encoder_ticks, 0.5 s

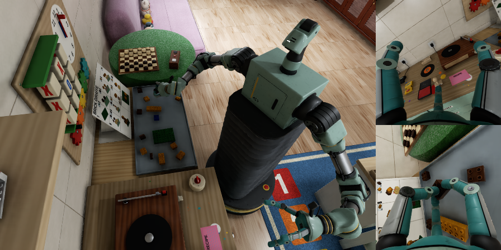R joints -14 56 -3 113 41 -119 -40, 325 -638 85, 13 -78 -62, -10 61 -79, 16, tips 0 -6 138, 20 3 143, -20 3 143. L joints -16 44 38 121 -91 55 -142, 449 379 348, 84 -53 -7, -53 -85 3, 142, tips 0 82 147, 71 -41 147, -71 -41 147. Torso joints 372. Base. Camera 802 335 1138, -36 -47 -80, -82 57 3
1884,2691,2013,3329,2515,698,1597,16,0,-6,138,20,3,143,-20,3,143,1863,2554,2480,3428,1013,2669,429,142,0,82,147,71,-41,147,-71,-41,147,372,0,0,2048

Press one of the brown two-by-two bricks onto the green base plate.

1907,2683,1857,3495,2403,737,1510,1,0,-2,136,-16,-4,120,16,-4,120,1863,2554,2480,3429,1013,2669,430,142,0,82,147,71,-41,147,-71,-41,147,372,0,0,2048
